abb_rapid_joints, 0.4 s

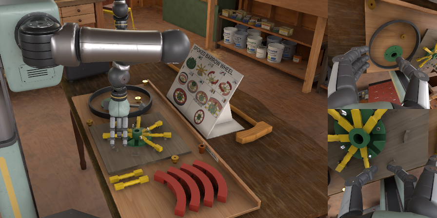R joints 88 19 -115 128 -69 -14 -55, 303 -71 849, -6 0 -100, -33 -95 2, 21, tips 0 -20 145, 23 101 130, 0 18 146, -23 100 131. L joints 118 66 -133 97 -69 23 -148, 476 410 957, -7 -23 -97, 6 -97 23, 64, tips 0 42 145, 23 -39 147, 0 -39 147, -23 -39 147. Torso joints 768. Base. Camera 20 -1168 1587, 34 80 -49, 92 -40 0
T_ROB_R: MoveAbsJ [87.7,19.1,-115.1,127.8,-69.3,-14.4,-55.1], vmax, fine, tool0;
T_ROB_R: g_MoveTo 20.5;
T_ROB_R: Set_thumb [0.0,-20.2,144.9];
T_ROB_R: Set_index [23.0,101.4,130.4];
T_ROB_R: Set_middle [0.0,18.0,146.3];
T_ROB_R: Set_ring [-23.0,100.5,131.2];
T_ROB_L: MoveAbsJ [118.4,65.7,-132.8,97.5,-69.0,22.7,-147.6], vmax, fine, tool0;
T_ROB_L: g_MoveTo 63.8;
T_ROB_L: Set_thumb [0.0,42.1,145.0];
T_ROB_L: Set_index [23.0,-39.4,146.7];
T_ROB_L: Set_middle [0.0,-39.4,146.7];
T_ROB_L: Set_ring [-23.0,-39.4,146.7];
Set_torso [768.3];
Set_base [0.0,0.0,0.0];

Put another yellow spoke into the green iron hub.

T_ROB_R: MoveAbsJ [91.4,41.5,-122.7,136.5,-66.3,-16.6,-80.8], vmax, fine, tool0;
T_ROB_R: g_MoveTo 20.8;
T_ROB_R: Set_thumb [0.0,-20.4,144.9];
T_ROB_R: Set_index [23.0,103.8,128.8];
T_ROB_R: Set_middle [0.0,18.2,146.2];
T_ROB_R: Set_ring [-23.0,103.5,128.2];
T_ROB_L: MoveAbsJ [118.5,65.8,-132.8,97.4,-69.1,22.7,-147.7], vmax, fine, tool0;
T_ROB_L: g_MoveTo 64.4;
T_ROB_L: Set_thumb [0.0,41.7,145.0];
T_ROB_L: Set_index [23.0,-39.4,146.9];
T_ROB_L: Set_middle [0.0,-39.4,146.9];
T_ROB_L: Set_ring [-23.0,-39.4,146.9];
